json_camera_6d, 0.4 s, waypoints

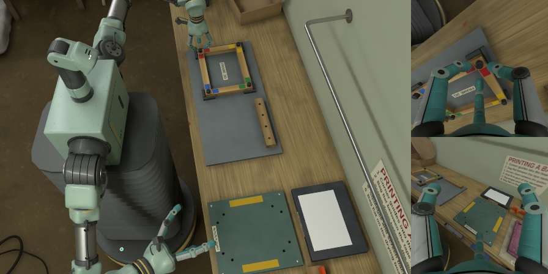R -34 267 1081, 76 -43 49, 54 84 -9, 142, tips 0 -82 147, 71 41 147, -71 41 147. L -25 -407 1735, 7 51 86, -16 -84 51, 34, tips 0 25 146, 22 -13 146, -21 -13 147. Base. Camera 1347, -6 -51 -86
{"right": {"position": [-0.034, 0.267, 1.081], "rotation": [0.373, -0.338, -0.864, 0.539, 0.837, -0.095], "gripper": 0.142, "thumb": [0.000, -0.082, 0.147], "index": [0.071, 0.041, 0.147], "middle": [-0.071, 0.041, 0.147]}, "left": {"position": [-0.025, -0.407, 1.735], "rotation": [-0.985, 0.173, -0.024, -0.161, -0.844, 0.512], "gripper": 0.034, "thumb": [0.000, 0.025, 0.146], "index": [0.022, -0.013, 0.146], "middle": [-0.021, -0.013, 0.147]}, "base": [0.000, 0.000, 0.000]}

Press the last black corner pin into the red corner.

{"right": {"position": [-0.034, 0.267, 1.081], "rotation": [0.372, -0.338, -0.865, 0.540, 0.837, -0.095], "gripper": 0.142, "thumb": [0.000, -0.082, 0.147], "index": [0.071, 0.041, 0.147], "middle": [-0.071, 0.041, 0.147]}, "left": {"position": [-0.021, -0.451, 1.680], "rotation": [-0.937, 0.285, 0.203, -0.179, -0.889, 0.422], "gripper": 0.034, "thumb": [0.000, 0.026, 0.146], "index": [0.022, -0.012, 0.146], "middle": [-0.021, -0.013, 0.147]}, "base": [0.000, 0.000, 0.000]}
